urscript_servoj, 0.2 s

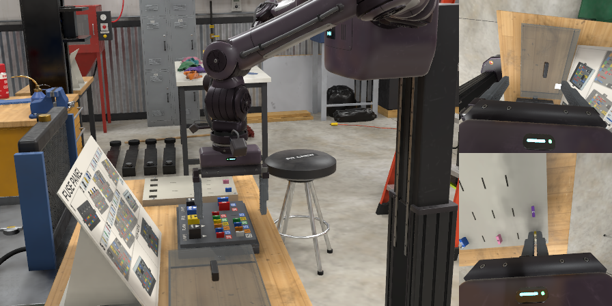R joints 54 75 -95 97 -50 -13 114, 344 -407 16, 0 0 -100, -12 -99 0, 5. L joints 102 55 -124 97 -65 4 35, 475 314 164, 0 0 -100, 99 -12 0, 110. Torso joints 939. Base. Camera 697 1354 565, -20 -94 -26, -98 22 -3
servoj([0.9339, 1.3165, -1.6655, 1.6988, -0.8754, -0.2349, 1.9957]) # right
rq_move(244) # right
servoj([1.7810, 0.9530, -2.1684, 1.6975, -1.1344, 0.0653, 0.6071]) # left
rq_move(0) # left
set_torso([0.939])
set_base([0.000, 0.000, 0.0000])

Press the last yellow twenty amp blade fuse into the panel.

servoj([0.9351, 1.3169, -1.6647, 1.7005, -0.8770, -0.2347, 1.9965]) # right
rq_move(255) # right
set_base([0.000, 0.000, 0.0003])
